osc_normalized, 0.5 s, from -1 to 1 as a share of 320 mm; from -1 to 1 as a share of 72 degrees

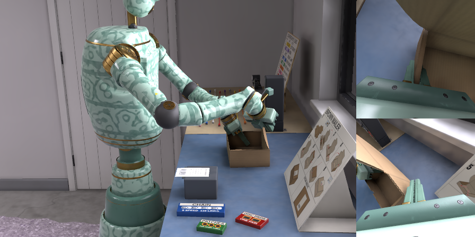R 590 -182 173, 38 63 -68, 86 -51 1, 2. L 509 79 25, 56 5 -83, 8 -100 -1, 9. Base. Camera 482 -1861 702, -13 95 -28, 99 13 -4

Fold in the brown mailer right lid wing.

[-0.165, 0.085, -0.028, 0.154, -0.140, -0.272, 0.89, 0.000, 0.000, 0.000, 0.000, 0.000, 0.000, 0.99, 0.000, 0.000, 0.000]
